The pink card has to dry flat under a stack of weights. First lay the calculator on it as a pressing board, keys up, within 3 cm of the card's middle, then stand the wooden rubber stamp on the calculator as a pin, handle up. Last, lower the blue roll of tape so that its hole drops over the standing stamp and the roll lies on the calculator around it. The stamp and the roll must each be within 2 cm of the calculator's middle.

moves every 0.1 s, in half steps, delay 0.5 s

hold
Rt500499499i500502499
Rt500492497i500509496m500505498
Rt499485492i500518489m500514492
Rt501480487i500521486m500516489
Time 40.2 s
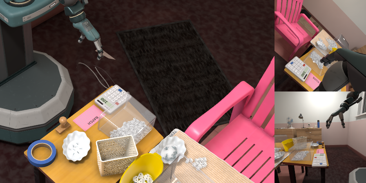C550 R493830582501600501576500434096t515488623i521606624m504606625e422715638

Rt502482486i500515488m500515488
Rt499490491i500510491m500509492
Rt499496495i500505495m500508493
hold
Ri500499500m500503499
R506512499496498497500i500499500
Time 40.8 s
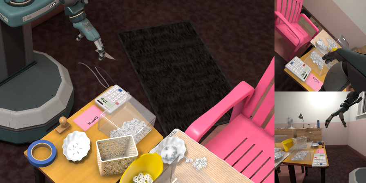C550 R493830583501600501576500434096t515474616i521620616m504618619e422715638

R518530500492496490500
R533552499487494485500m500499500
R544566497484494480500
R548578495484492480500
R552582496485492483500t500500501
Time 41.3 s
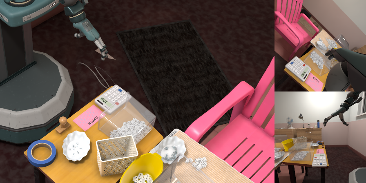C550 R493830583501600501576500434096t515464607i521629607m504630609e422715638

R556584497489492485500
R556584495492492490500
R556584495495492493500
R554584495495494493500
R548574495495494493500
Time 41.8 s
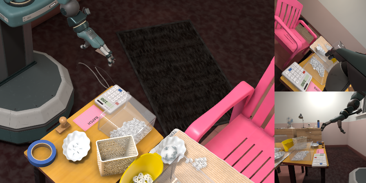C550 R502843581513599490578483439096t515464607i521629607m504629609e436720628

R539560498495494493500
R527538499
hold
R502502500
R500500500
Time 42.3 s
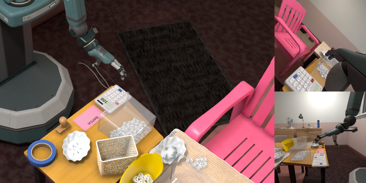C550 R517865580522596485580473446096t515464608i521629607m504629609e460737614

hold
R501506494499498504500
R505514487498496512500
R506522483498492520500
R508526483499488526500
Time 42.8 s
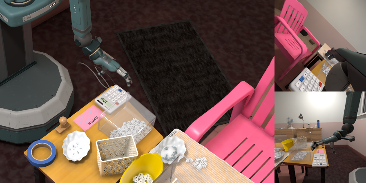C550 R523874580526595483580469448096t515464608i521629607m504629609e468746610

R508528483500486531500
R508530483499484533500
R505538485500484529500
R504548489501486523500
R504552491501492515500
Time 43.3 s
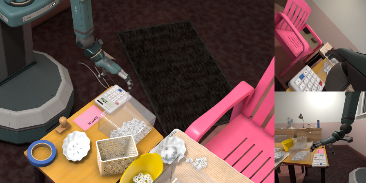C550 R523877577519597483584475451096t515464608i521629607m504629609e468748609

R501550494
R493536503
R482516517
R472502525500498500500
R468500528
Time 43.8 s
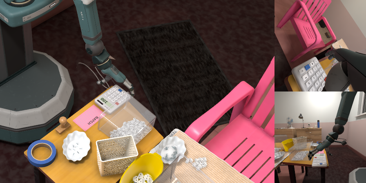C550 R524886574496599484593497463096t515464608i521629607m504629609e471752607

R468500526i500500501
R470500527t500500499
R482500517
R498500502
R505500495
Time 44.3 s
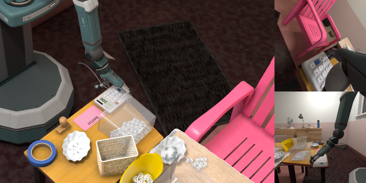C550 R521893576494598484594500465096t515464608i521629607m504629609e473757606

hold
R502500498
hold
Rt500501501i500498502m500499501
R500494488t500508507i500494505m500495504
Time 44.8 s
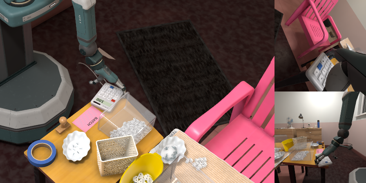C550 R516893580494599484594500465096t515464607i521629608m504629609e473756606

R504484470500504500500t500511509i500493506m500494505
R506480458500506500500t500511509i500486510m500488510
R506484458500506500500t500509506i500487509m500488509
R502490472500504500500i500493504m500489507
R499494485t500504502i500495503
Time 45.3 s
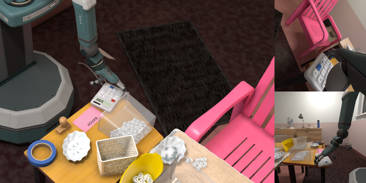C550 R516894580494599484594500465096t515464607i521629609m504629609e473756606

Rt500503502m500497502
R500500500t500501501i500499500m500500501
Rt500502500i500492503m500495502
Rt500497498i500493503m500494503
Rt500512505i500491504m500488502
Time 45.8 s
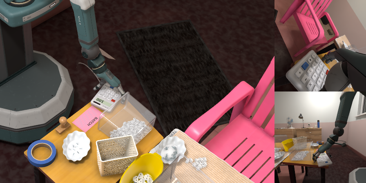C550 R518890572493598484592500461096t515478618i521613620m504614621e470754604

Rt500511505i500492502m500489501
Ri500493501m500494500
Rt500504501i500496501
Rt501512503i500490503m500495501
Rt501524504i499483503m500491501
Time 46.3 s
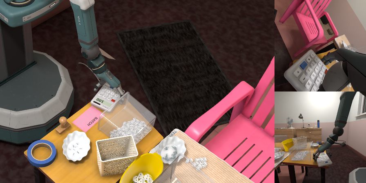C550 R517890571493598484592500461096t515481619i521606623m504608624e470754604

Rt501530504i499478503m500489501
Rt501528504i499480502m500491500
Rt501530505i500478501m500488500
Rt501529505i500479501
Rt501529505i500481501m500489500
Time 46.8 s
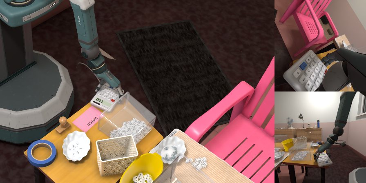C550 R517890571493598484592500461096t515488623i521601625m504600625e470754604

Rt501533505i499480501
R500502500t501534505i499479501m500489500
R500498500t501533505
R500490500
R492476490500504498500
R477462475500508498500
R455464450500514500500
R437476430500520500500
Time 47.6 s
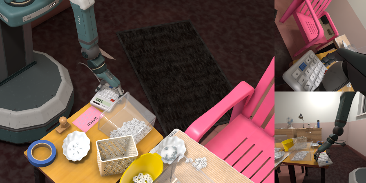C550 R517890571493598484592501461095t515487623i521598625m504598625e470754604

R429488416500522500500t501532505i500480502
R431494410500522502500
R440496414500520502500
R451498429500516500500
R469498451498510500500t501533505
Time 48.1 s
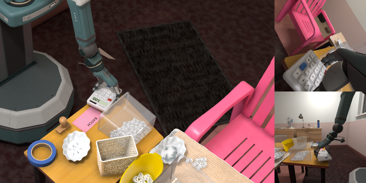C550 R513883566492598484590500456095t515487623i521598625m504598625e465749603

hold
hold
R496498497
hold
R498506500
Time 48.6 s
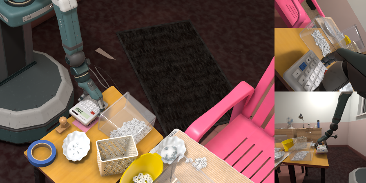C550 R498882546489598486580501440095t515488623i521598625m504598625e456749594

R500516502500496502500
R500524502497494504500
R500526500
R500526500498498502500
R500520500t500532505
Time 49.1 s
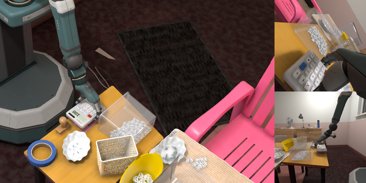C550 R496882543489598486579500439095t515488623i521598625m504598625e454749593

R500512500t500515503i500490501m500495500
R500502500500500500500t500499500i500501500m500501500
Rt500498499i500503500m500502500
Rt500496498i500501501m500504500
Rt500493495i500512496m500513497
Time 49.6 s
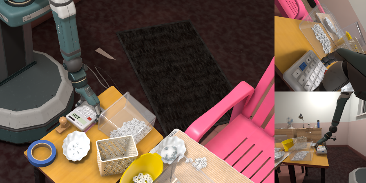C550 R496888543487598484581501441095t515488623i521598625m504598625e456753590

Rt500493495i500510496
Rt500499499m500508497
Rt500503502i500502499m500502499
Rt500504503
hold
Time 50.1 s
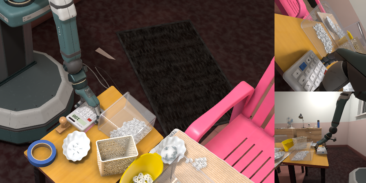C550 R496889543487598484581501441096t515484622i521602625m504600625e457754590

Rt500502500i500497501m500498501
R491484494500502500500t500513504i500488504m500489503
R482462486498506498500t500512504m500489503
R469448479496514491500m500490502
R462448478493520484500i500489501m500487501
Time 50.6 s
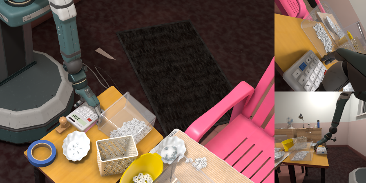C550 R496889543487598484581501441096t515482621i521611621m504612622e457754590

R456452477492526480500t500503500i500487500m500488500
R453458478492526478500t500504500i500488500m500488500
R451462478492526478500t500511500i500489500m500488500
R451464478492526478500t500511500i500488500m500488500
R448466477494528478500t500510500i500495500m500495500
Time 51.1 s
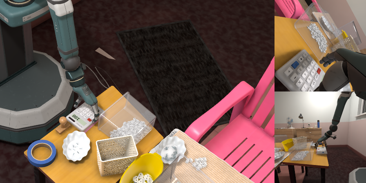C550 R493883541489598483578498438092t515494624i521600625m504601625e453750591

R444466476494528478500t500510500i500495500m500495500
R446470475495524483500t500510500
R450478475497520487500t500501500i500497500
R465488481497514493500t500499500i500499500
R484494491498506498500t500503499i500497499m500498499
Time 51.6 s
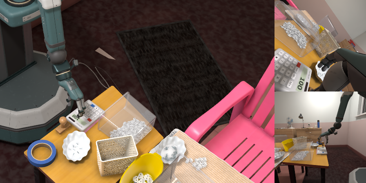C550 R482872535504597478560480422062t515504625i521581626m504582626e444743592

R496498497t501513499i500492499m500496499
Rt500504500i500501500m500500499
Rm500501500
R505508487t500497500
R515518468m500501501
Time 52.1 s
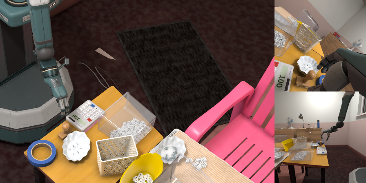C550 R470865529513595473540470413049t515512625i521576626m504577626e437740591

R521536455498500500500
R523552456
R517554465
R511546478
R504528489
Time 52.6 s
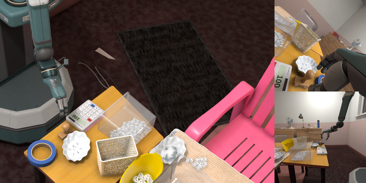C550 R470865528513595472540470413043t515518625i521576625m504576625e437740590

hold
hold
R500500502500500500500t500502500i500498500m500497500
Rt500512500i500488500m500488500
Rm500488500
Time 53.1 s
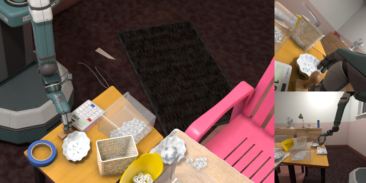C550 R475876518513595472540469414044t515518624i521577625m504577626e441752582

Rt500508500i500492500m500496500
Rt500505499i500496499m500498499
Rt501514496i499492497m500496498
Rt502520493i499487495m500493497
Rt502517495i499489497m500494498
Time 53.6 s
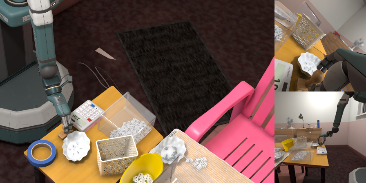C550 R475878518513595472540469414038t515520624i521573625m504573626e442753581

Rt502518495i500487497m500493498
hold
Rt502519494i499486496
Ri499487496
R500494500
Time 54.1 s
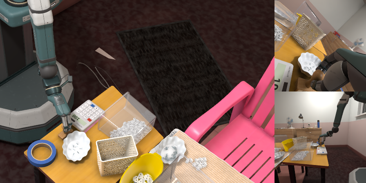C550 R475878518513595472540469414023t515528624i521567625m504566625e442753581

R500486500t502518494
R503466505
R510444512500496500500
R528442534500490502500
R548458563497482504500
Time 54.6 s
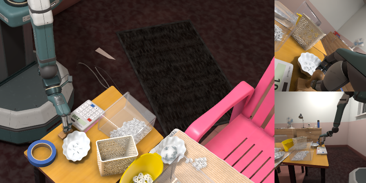C550 R475878518513595472540469414022t515528624i521566625m504565625e442753581

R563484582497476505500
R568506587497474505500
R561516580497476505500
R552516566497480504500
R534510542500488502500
